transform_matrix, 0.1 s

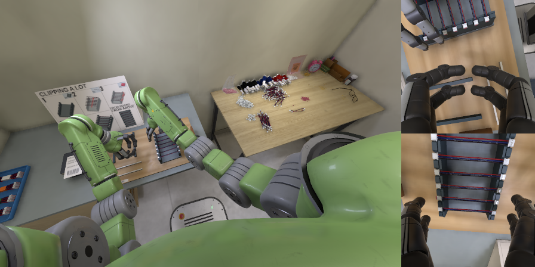R 547 86 79, -1 -1 -100, -19 98 -1, 126, tips 18 -79 144, 18 79 144, -18 79 144, -18 -78 144. L 469 239 97, 3 -35 -94, -98 19 -10, 9, tips 18 12 131, 18 -12 131, -18 -12 131, -18 12 131. Base. Camera 101 -15 714, 51 -14 -85, -25 -97 0
right matrix: -0.983 -0.185 -0.005 0.547 -0.185 0.983 -0.010 0.086 0.007 -0.009 -1.000 0.079; gripper: 0.126; thumb: 0.018 -0.079 0.144; index: 0.018 0.079 0.144; middle: -0.018 0.079 0.144; ring: -0.018 -0.078 0.144
left matrix: -0.215 -0.976 0.032 0.469 -0.918 0.190 -0.349 0.239 0.334 -0.104 -0.937 0.097; gripper: 0.009; thumb: 0.018 0.012 0.131; index: 0.018 -0.012 0.131; middle: -0.018 -0.012 0.131; ring: -0.018 0.012 0.131
base: 0.000 0.000 0.000

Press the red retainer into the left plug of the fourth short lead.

right matrix: -0.983 -0.184 0.005 0.549 -0.184 0.983 0.001 0.087 -0.006 0.000 -1.000 0.076; ring: -0.018 -0.079 0.144
left matrix: -0.003 -0.999 0.039 0.466 -0.913 -0.014 -0.408 0.246 0.409 -0.037 -0.912 0.099; ring: -0.018 0.013 0.131
